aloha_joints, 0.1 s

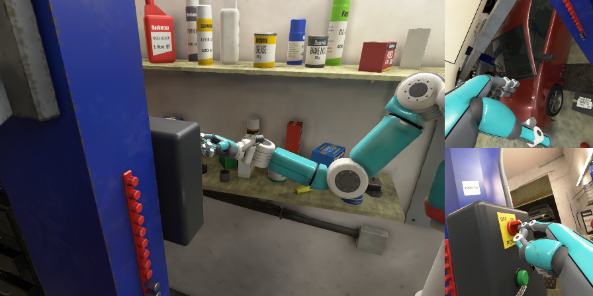R joints 26 13 59 80 79 -46 -21, 384 -418 1411, 95 29 -9, 30 -81 51, 0, tips 22 51 62, 19 73 80, 4 26 42, -6 24 38, -15 25 36. L joints 145 12 -86 91 108 -97 81, 254 -35 1628, 0 0 -100, -100 0 0, 63, tips 10 8 81, 14 -69 82, 3 -70 83, -8 -70 80, -19 -69 68. Torso joints 775. Camera 662 32 1646, -54 -74 -39, -81 59 -1
[2.530, 0.204, -1.497, 1.584, 1.879, -1.699, 1.412, 1.00, 0.010, 0.008, 0.081, 0.014, -0.069, 0.082, 0.003, -0.070, 0.083, -0.008, -0.070, 0.080, -0.019, -0.069, 0.068, 0.452, 0.233, 1.026, 1.401, 1.385, -0.801, -0.368, 0.00, 0.022, 0.051, 0.062, 0.019, 0.073, 0.080, 0.004, 0.026, 0.042, -0.006, 0.024, 0.038, -0.015, 0.025, 0.036, 0.775]

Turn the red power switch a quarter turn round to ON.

[2.532, 0.205, -1.495, 1.588, 1.881, -1.701, 1.415, 1.00, 0.010, 0.008, 0.081, 0.014, -0.069, 0.082, 0.003, -0.070, 0.083, -0.008, -0.070, 0.080, -0.019, -0.069, 0.068, 0.482, 0.238, 1.005, 1.372, 1.371, -0.781, -0.377, 0.00, 0.022, 0.052, 0.062, 0.019, 0.072, 0.080, 0.004, 0.026, 0.042, -0.006, 0.024, 0.038, -0.014, 0.025, 0.036, 0.775]
